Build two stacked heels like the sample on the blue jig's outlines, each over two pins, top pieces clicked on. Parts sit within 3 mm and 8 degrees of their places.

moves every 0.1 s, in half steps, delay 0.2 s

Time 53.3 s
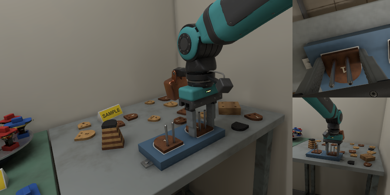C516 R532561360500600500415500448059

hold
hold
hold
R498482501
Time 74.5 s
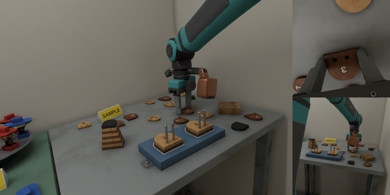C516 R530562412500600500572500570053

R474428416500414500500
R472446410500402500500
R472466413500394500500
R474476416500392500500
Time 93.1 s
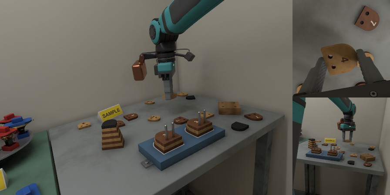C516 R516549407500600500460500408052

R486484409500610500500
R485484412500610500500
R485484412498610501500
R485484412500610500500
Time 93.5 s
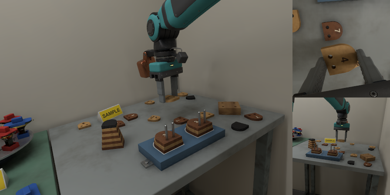C516 R514547393500600500415500447052

R486484409500610500500
R486484405500608500500
R485484403498608501500
R485484400498608501500
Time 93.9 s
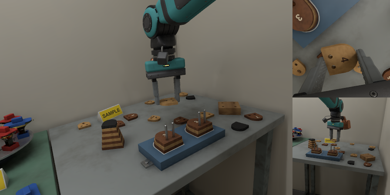C516 R511545379500600501400500505052

R484484399498606501500
R483484397500602500500
R484486401500590500500
R486492409500578500500
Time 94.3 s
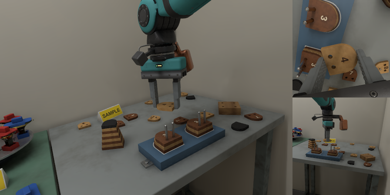C516 R509542363500600500420500560052

R489502428498556501500
R493510451498536501500
R496510472498518501500
hold
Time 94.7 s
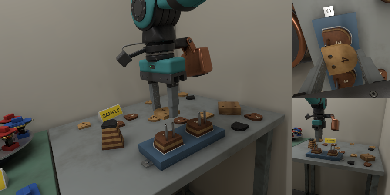C516 R507542350500600501446500584052

hold
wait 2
R503502498500502500500
R503508498
R503512498
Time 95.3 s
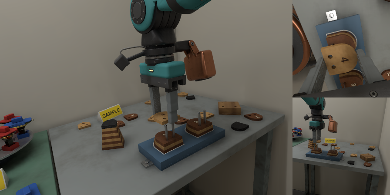C516 R506543349500600500449500586052

R503514498
R502516499
R502518499500498500500
R501524497
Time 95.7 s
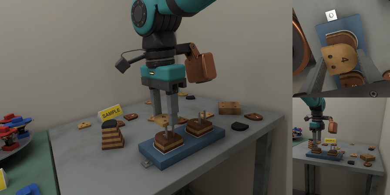C516 R507545349500600500450500587052

R501530497500496500500
R501534497
R502534499
R502530499
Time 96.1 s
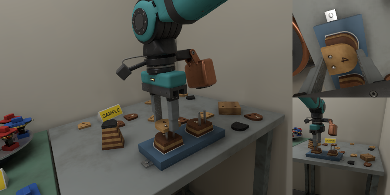C516 R507550349500600500449500586052

R502522499
R502512499
hold
hold
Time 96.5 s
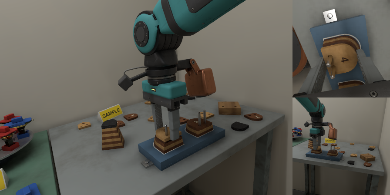C516 R507555349500600500448500586052

hold
R501498497500500500515
hold
hold
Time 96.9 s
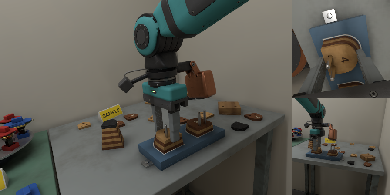C516 R507555349500600500448500586052

hold
R502492499
R501466502501498502500
R505432509501494502500
R511398533499482503500
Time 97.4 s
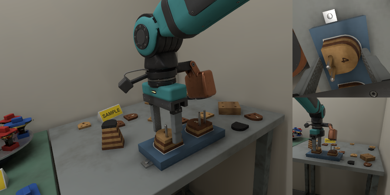C516 R507555349500600500448500586067

R519386563497466504500
R527414597496444505500
R534454621494424506500
R538494633492410507500
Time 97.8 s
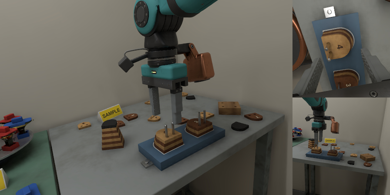C516 R508540355498600499439500579067

R540514633491402505500
R540522629491398505500
R539524623490396503500
R540524620489394501500
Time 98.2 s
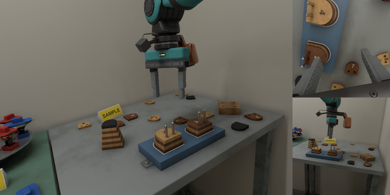C516 R514538375497600493409500541067

R539524618488394500500
R541524617489392497500
R540522615489392497500
R540522615490392494500
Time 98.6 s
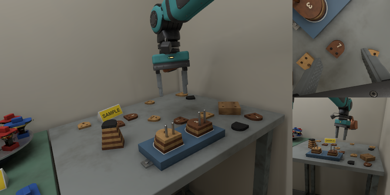C516 R520542395502599486401500484067

R540522615489392492500
R541522617491392491500
R543522621492392491500
R542522623494392490500
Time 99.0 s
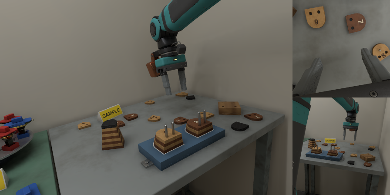C516 R525546414514598485427500431067

R542522628498394488500
R541524631499394487500
R541524635499396487500
R542524639502398487500
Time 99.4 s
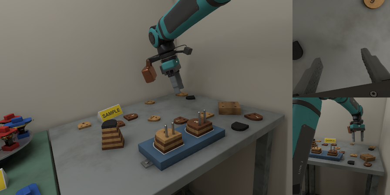C516 R532550434526596494478500402067

R541526642503404489500
R538526633504416491500
R532526618505432493500
R524528588504452495500
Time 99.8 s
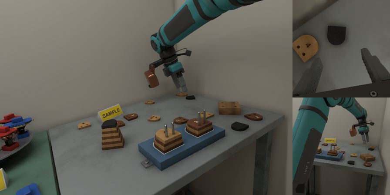C516 R538555456531594511533500406067

R516526557504470495500
R508518530503484498500
hold
hold
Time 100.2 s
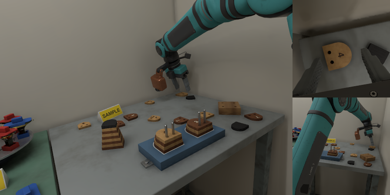C516 R541560471530593521558500418067

R502498499
hold
hold
R502514499
R502530499
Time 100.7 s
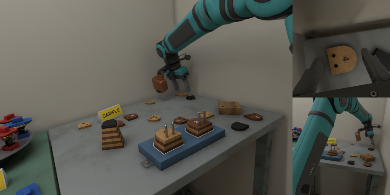C516 R542560471530593522558500419067

R502534499
R501526497
hold
R501502497500500500474
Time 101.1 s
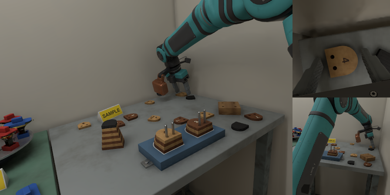C516 R542566472530593522558500419067

hold
R502498499
hold
R503494496
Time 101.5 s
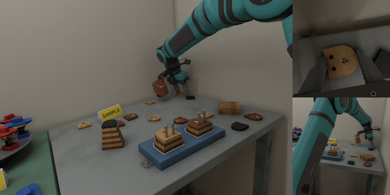C516 R541566471530593522558500419052

R502470487500506500500
R501444469500516500500
R497426433500538500500
R495428397500564500500
R495444372500584500500
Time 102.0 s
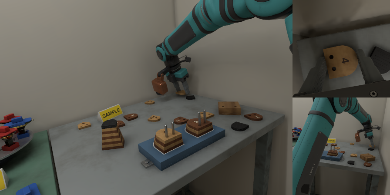C516 R541558466532593518549500413052

R493460364500598500500
R493472364498604501500
R492478367498608501500
R489480371498610501500
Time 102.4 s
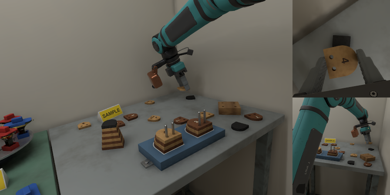C516 R540552448536593503506501400052

R490480375498610501500
R487480379498612501500
R486480382498612501500
R485480384498612501500
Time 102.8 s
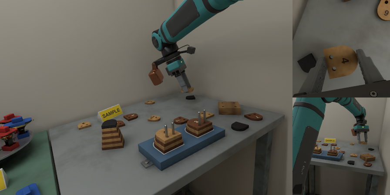C516 R539550428531593482448501415052

R484482385498612501500
R483482388498612501500
R483480388498612501500
R484480390498610501500
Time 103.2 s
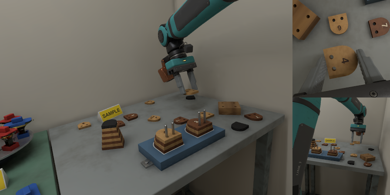C516 R536547407512593466405500468052

R481478389498610501500
R480480387500608500500
R482478386500608500500
R482478382500606500500
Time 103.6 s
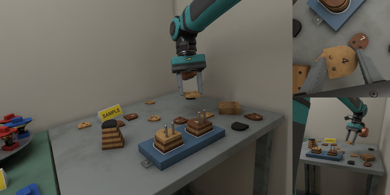C516 R533544392493593464402500521052

R484478381500602500500
R485484387501590502500
R487488399501576502500
R491500423498554501500
